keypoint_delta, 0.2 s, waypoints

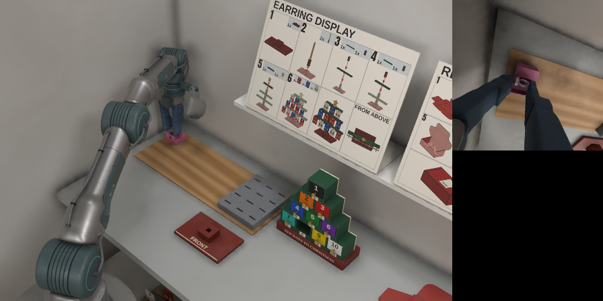R -167 1225 1652, -1 99 -17, 75 -11 -66, 28. Base. Camera 1277, 0 62 78, 100 0 0

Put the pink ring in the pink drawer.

R500505498504500498496501505 B500500500
